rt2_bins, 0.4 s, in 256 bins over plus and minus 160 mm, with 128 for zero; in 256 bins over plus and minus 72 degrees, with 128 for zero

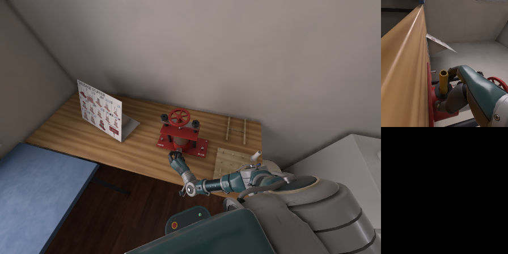R 451 -57 39, 84 -26 -47, 50 71 49, 56, tips 14 11 124, 24 82 125, 6 82 125, -10 40 63, -21 39 57. Base. Camera 119 -27 838, 53 -18 -83, -33 -94 0

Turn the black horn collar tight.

0 130 129 128 76 160 119 106 128 128 128 128 128 128 128 128 128 128 128 128 128 128 129 128 128 128
